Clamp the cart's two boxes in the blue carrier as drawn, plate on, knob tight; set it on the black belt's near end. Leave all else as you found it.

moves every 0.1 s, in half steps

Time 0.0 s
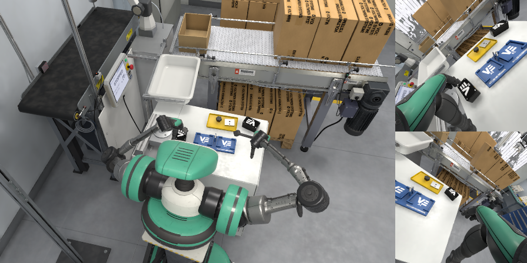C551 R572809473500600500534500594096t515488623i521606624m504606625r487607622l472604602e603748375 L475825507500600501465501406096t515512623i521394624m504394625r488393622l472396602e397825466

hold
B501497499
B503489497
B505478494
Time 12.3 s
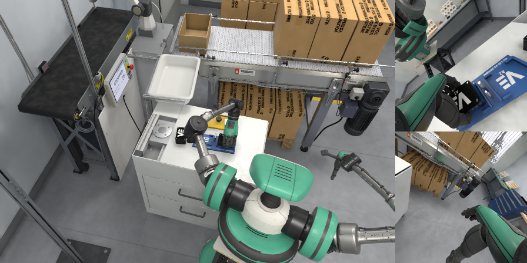C551 R663809444500600500548500588096t515488623i521606624m504606625r487607622l472604602e680748343 L543846514500600500523500597055t515490624i520419625m504420625r488420622l473412610e500779478

L500514500
L500508500t499481498m501505500
Lt499479498i501509499
hold
Lr499502499
L500496500i500509499m500506499
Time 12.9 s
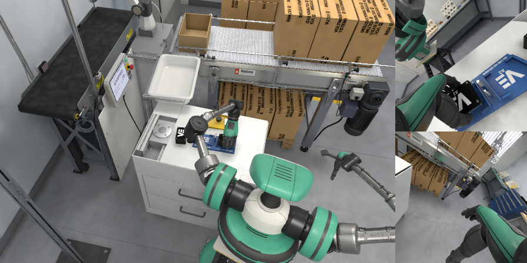C551 R663809444500600500548500588096t515488623i521606624m504606625r487607622l472604602e680748343 L543848514500600500523500597056t515490624i521419625m504419625r488420622l473412609e500780478

L498484500
L500476500
L500470500
L500474498
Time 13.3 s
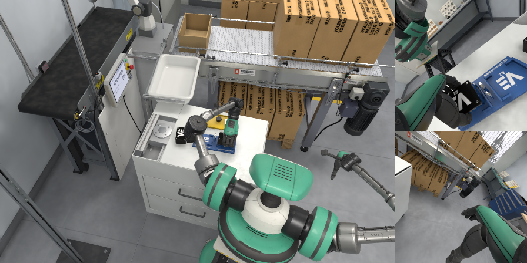C551 R663809444500600500548500588096t515488623i521606624m504606625r487607622l472604602e680748343 L543844514500600500523500597056t515490624i521419625m504419625r487419621l473412609e499779478

L500478498
L500486500t501480498
hold
hold
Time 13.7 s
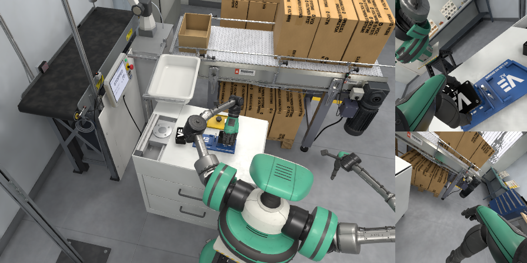C551 R663809444500600500548500588096t515488623i521606624m504606625r487607622l472604602e680748343 L543841514500600500523500597056t515490624i521419625m504419625r487419621l473412609e499778478

L500498500
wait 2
L500504498509500498500
L501510496515500497500
L499512496519498496500
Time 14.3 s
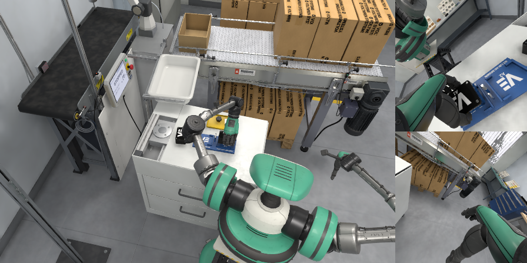C551 R663809444500600500548500588096t515488623i521606624m504606625r487607622l472604602e680748343 L543842514501600505523494597056t515490624i521419625m504419625r487419621l473412609e496778477

L498512498519498496500
L498510498513500497500
L498510498507500497500
L500512498
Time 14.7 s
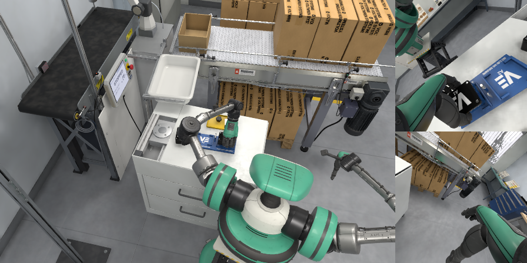C551 R663809444500600500548500588096t515488623i521606624m504606625r487607622l472604602e680748343 L543845514503599515522484596056t515490624i521419625m504419625r487419621l473412609e492778475

L500516500
L500516500
L498516500
L498516500e502498500
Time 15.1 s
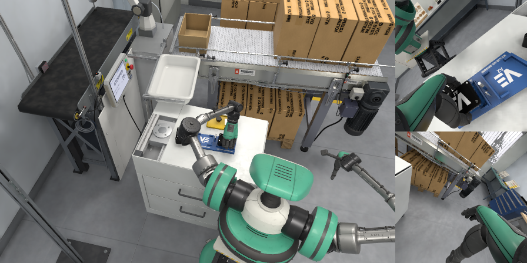C551 R663809444500600500548500588096t515488623i521606624m504606625r487607622l472604602e680748343 L543848514503599516522484596056t515490624i521419625m504419625r487419621l473412609e492779475

L500514500
L500512500
hold
Lt501479498r501501501
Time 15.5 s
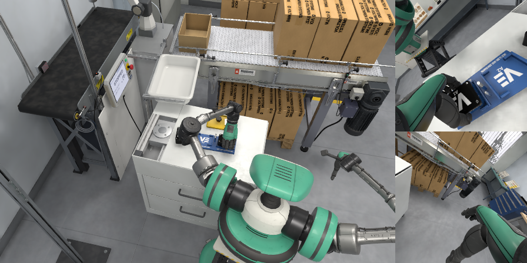C551 R663809444500600500548500588096t515488623i521606624m504606625r487607622l472604602e680748343 L543849513504599515522484596056t515490624i521419625m504419625r487420620l473412609e492779475

hold
Lt501484498i500507499m500505499r500501501
Lt500495500i500502500m500502500l500499500
Lt500501500i500499500m500499500r500499500
Lt500501500i500498500m500498500r500498500
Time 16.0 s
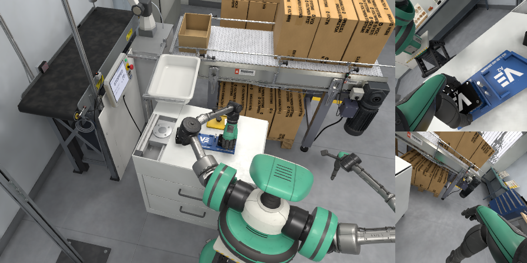C551 R663809444500600500548500588096t515488623i521606624m504606625r487607622l472604602e680748343 L543849513504599515522485596059t516492624i521418625m504418626r488420619l473411609e492779475

Lt500501500i500498500m500498500r500497500l500498499
Lt499502500i500497500m500497500r500496501l500497499
Lt499505500i500494500m500494500r500493501l500494498
Lt500507500i500491500m500491500r500485502l500493497
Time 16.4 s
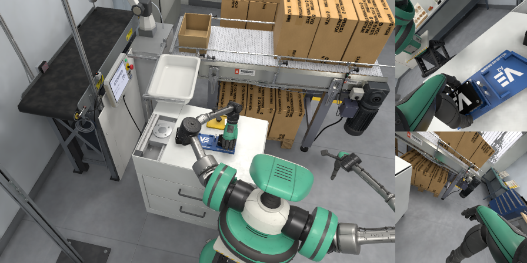C551 R663809444500600500548500588096t515488623i521606624m504606625r487607622l472604602e680748343 L543849513504599515522485596065t515495624i521415625m504415626r488420619l472407608e492779475

Lt500505500r499484502
Lt500502500r499484502l500498499
Lr499484501l499499500
L498510498r499485501l499500500
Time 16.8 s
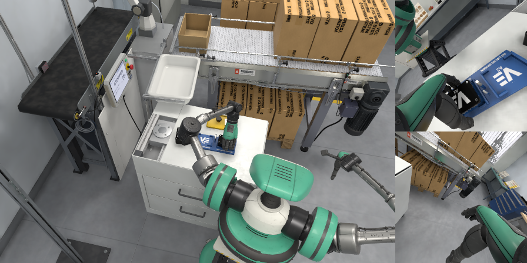C551 R663809444500600500548500588096t515488623i521606624m504606625r487607622l472604602e680748343 L543849514504599515521485597076t515499624i521408625m504408626r488414620l473405607e492779475

Lr499484501
Lr499484501l500501500
Lr499483500
Lr499483500
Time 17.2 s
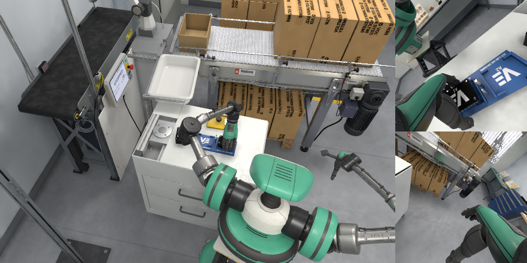C551 R663809444500600500548500588096t515488623i521606624m504606625r487607622l472604602e680748343 L543849513504599514521485597077t515499624i521408625m504407626r487400622l472406607e492779475

hold
Lr501506501
Lr501510501
L498488498t500503500i500497500m500497500l500498499
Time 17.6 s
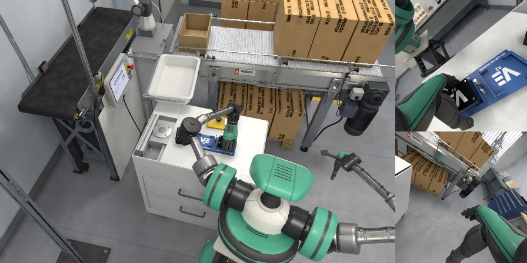C551 R663809444500600500548500588096t515488623i521606624m504606625r487607622l472604602e680748343 L543850513503599515522484596077t515499624i521407625m504407625r487402622l472406607e492779475

L497468495r500504500
L497438493t500502500
L499408496l500499500
L496408499500488500500e490472492
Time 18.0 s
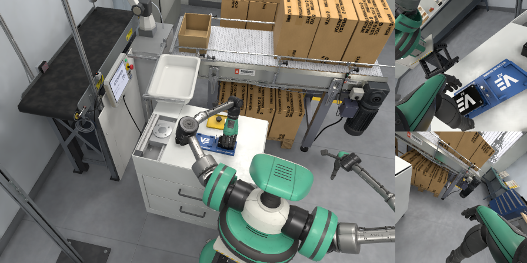C551 R663809444500600500548500588096t515488623i521606624m504606625r487607622l472604602e680748343 L542835512504599516521484596082t515502624i521405625m504404625r487404622l472403606e490776474

L487436501498470502500e488482489
L478468505498452502500e481494485
L474490508498440500500
L472496508498436500500
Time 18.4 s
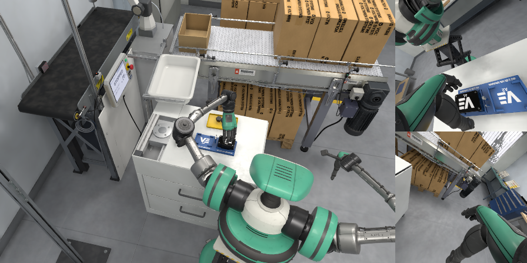C551 R663809444500600500548500588096t515488623i521606624m504606625r487607622l472604602e680748343 L538829514498599515485485598082t515502624i521405625m504404625r487404622l472404606e486774471

L470498508498434500500
L470500506498434500500
L472500506498434500500
L472498506498434500500
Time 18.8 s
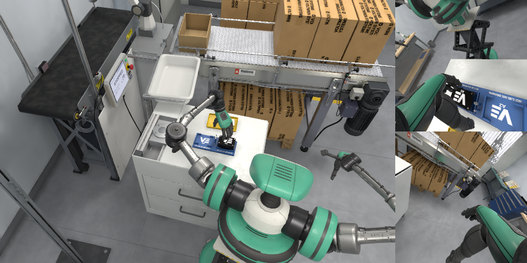C551 R663809444500600500548500588096t515488623i521606624m504606625r487607622l472604602e680748343 L531829515492599510442487580082t515502624i521405625m504404625r487404622l472404606e477778466

L472498508498434498500
L470500508500434498500
L470500508500434498500
L470498506498434498500
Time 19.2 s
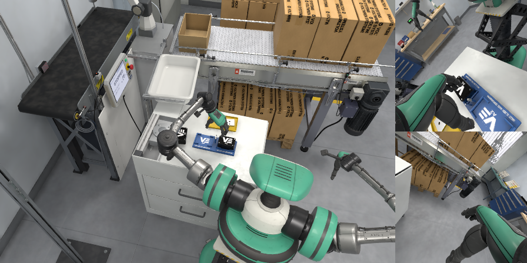C551 R663809444500600500548500588096t515488623i521606624m504606625r487607622l472604602e680748343 L525829516490599505411488544082t515502624i521405625m504404625r487404622l472404606e469782459

L470498508498434498500
L470498508500434498500
L470500508500434498500
L470500506500436498500
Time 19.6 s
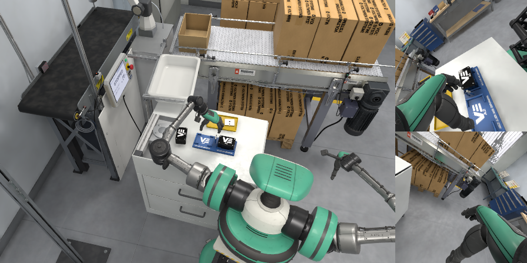C551 R663809444500600500548500588096t515488623i521606624m504606625r487607622l472604602e680748343 L519829518490600499401490497082t515502624i521405625m504404625r487404622l472404606e461787449

L470500506500436498500e474530453
L470498506500434498500e479534454
L470498508500434498500
L472496508502434498500
